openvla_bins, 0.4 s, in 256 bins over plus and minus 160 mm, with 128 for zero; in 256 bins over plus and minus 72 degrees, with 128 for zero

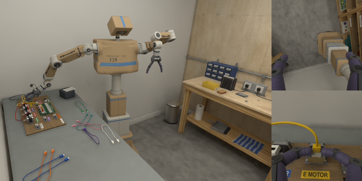R -1000 83 1579, -72 62 -32, -61 -33 72, 16, tips 0 -17 129, 0 16 130. L 171 -174 1593, -6 92 38, -92 9 -38, 126, tips 0 75 146, 0 -74 147. Base. Camera 814, 6 -92 -38

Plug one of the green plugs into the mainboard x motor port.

139 116 131 128 128 128 51 128 127 129 128 130 129 128 128 128 128 128 128 255 128 128 128 128 128 128 128 128 128
